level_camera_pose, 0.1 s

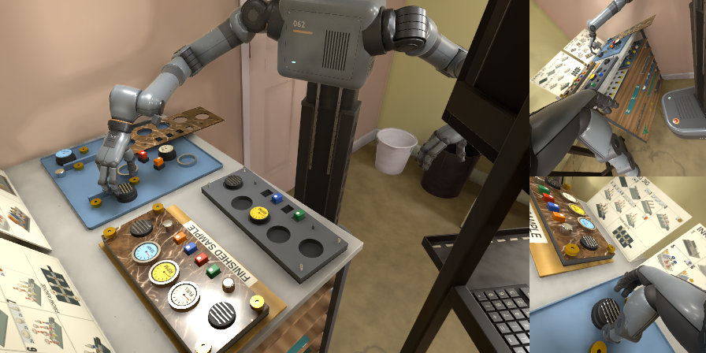R -384 592 762, -1 100 0, -31 -1 -95, 62, tips 17 7 123, 27 86 124, 6 86 124, -13 40 66. L 496 531 800, 0 100 0, 100 0 8, 96, tips 17 13 122, 29 -106 123, 6 -107 125, -18 -107 121. Base. Camera 1533, 1 60 80, 100 -1 0
R404648440499600500469499405062t500500500i500500500m500500500r500500500 L624633450500600500600500508096t500500500i500500500m500500500r500500500 B500500500

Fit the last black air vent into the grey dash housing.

R404652441499600500469500405051t500506500i499494500m500495500r500500499
